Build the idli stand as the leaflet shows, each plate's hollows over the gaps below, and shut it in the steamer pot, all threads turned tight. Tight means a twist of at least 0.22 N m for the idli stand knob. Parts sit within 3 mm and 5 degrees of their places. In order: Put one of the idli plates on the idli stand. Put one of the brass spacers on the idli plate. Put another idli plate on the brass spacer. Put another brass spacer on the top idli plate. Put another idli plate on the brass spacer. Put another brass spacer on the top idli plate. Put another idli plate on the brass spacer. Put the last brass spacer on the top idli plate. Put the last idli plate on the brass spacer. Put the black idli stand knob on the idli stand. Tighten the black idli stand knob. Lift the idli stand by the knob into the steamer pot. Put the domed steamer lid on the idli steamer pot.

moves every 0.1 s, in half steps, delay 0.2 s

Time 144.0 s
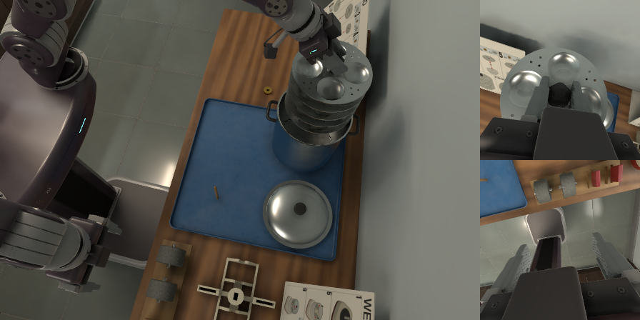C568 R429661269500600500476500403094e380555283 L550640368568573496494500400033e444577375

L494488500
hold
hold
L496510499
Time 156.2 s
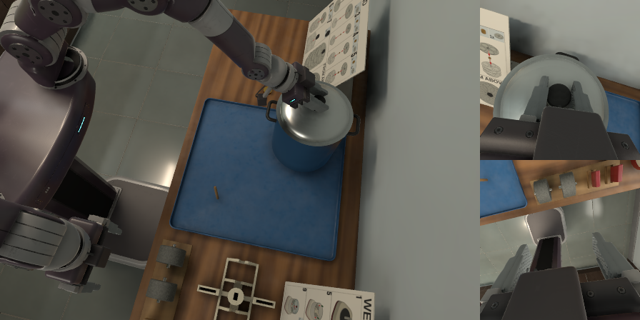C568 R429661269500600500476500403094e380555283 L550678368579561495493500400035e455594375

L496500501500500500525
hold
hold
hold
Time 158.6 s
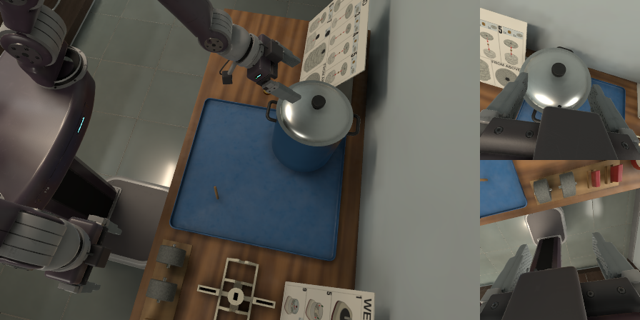C568 R429661269500600500476500403094e380555283 L529657369579562495493500400094e436571376

hold
hold
hold
hold
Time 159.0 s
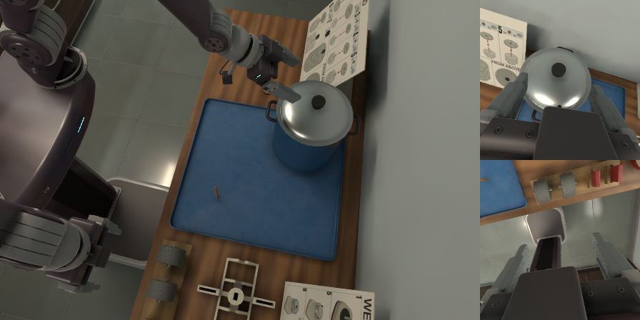C568 R429661269500600500476500403094e380555283 L529657369579562495493500400094e436571376

done
